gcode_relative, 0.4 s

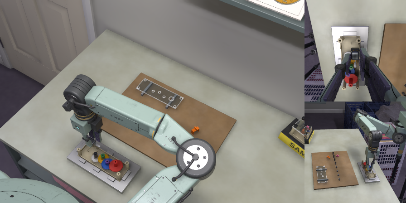R 509 290 98, 1 -1 -100, 99 14 1, 19. Base. Camera 148 -277 1148, 46 40 -80, 66 -75 1

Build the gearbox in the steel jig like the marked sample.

G91 G1 X-1.0 Y-0.3 Z-34.7 A0.0 B0.0 C0.0 S0.0
